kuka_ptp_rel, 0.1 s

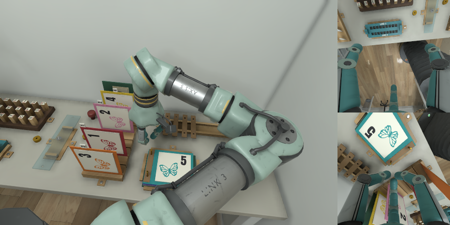R joints 85 78 -74 124 -128 123 96, 359 -393 130, 0 0 -100, 6 100 0, 9, tips 0 -16 145, 9 5 145, -9 5 145. L joints 123 31 -97 89 -107 127 -77, 484 165 328, 0 0 -100, 0 -100 0, 142, tips 0 82 147, 71 -41 147, -71 -41 147. Torso joints 295. Base. Camera 13 -316 595, 65 -26 -71, -32 -94 5

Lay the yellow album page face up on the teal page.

R: PTP_REL {A1 2.67, A2 -1.00, A3 -0.99, A4 -2.31, A5 -1.02, A6 2.71, A7 -6.77}
R: GRIP(15.5)
R: SET_index({index_x 1.8, index_y 1.5, index_z 1.3})
R: SET_middle({middle_x -1.8, middle_y 1.5, middle_z 1.2})
